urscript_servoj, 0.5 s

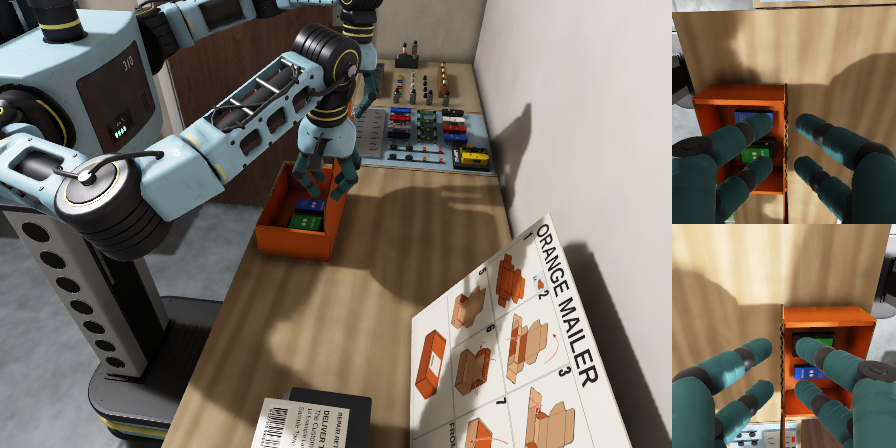R joints 92 31 -73 83 96 -103 -124, 514 -114 211, -3 14 -99, -100 4 4, 16, tips 19 -16 131, 19 16 131, -19 16 131, -19 -16 131. L joints 104 38 -91 81 107 -96 -137, 524 162 210, -4 -14 -99, 100 -4 -4, 16, tips 18 16 131, 19 -16 131, -19 -17 131, -19 16 131. Torso joints 647. Base. Camera 608 -689 634, -10 74 -66, 99 14 0
servoj([1.6115, 0.5459, -1.2685, 1.4501, 1.6778, -1.7993, -2.1642]) # right
rq_move(219) # right
set_thumb([0.019, -0.016, 0.131]) # right
set_index([0.019, 0.016, 0.131]) # right
set_middle([-0.019, 0.016, 0.131]) # right
set_ring([-0.019, -0.016, 0.131]) # right
servoj([1.8225, 0.6583, -1.5796, 1.4211, 1.8723, -1.6724, -2.3838]) # left
rq_move(219) # left
set_thumb([0.018, 0.016, 0.131]) # left
set_index([0.019, -0.016, 0.131]) # left
set_middle([-0.019, -0.017, 0.131]) # left
set_ring([-0.019, 0.016, 0.131]) # left
set_torso([0.647])
set_base([0.000, 0.000, 0.0000])

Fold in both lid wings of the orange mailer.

servoj([1.5631, 0.5657, -1.2810, 1.4894, 1.6481, -1.7569, -2.1417]) # right
rq_move(251) # right
set_thumb([0.019, -0.008, 0.131]) # right
set_index([0.019, 0.009, 0.131]) # right
set_middle([-0.019, 0.009, 0.131]) # right
set_ring([-0.019, -0.007, 0.131]) # right
servoj([1.7775, 0.6819, -1.5893, 1.4654, 1.8421, -1.6252, -2.3539]) # left
rq_move(255) # left
set_thumb([0.018, 0.005, 0.131]) # left
set_index([0.019, -0.007, 0.131]) # left
set_middle([-0.019, -0.009, 0.131]) # left
set_ring([-0.019, 0.007, 0.131]) # left
set_base([0.000, 0.000, 0.0002])
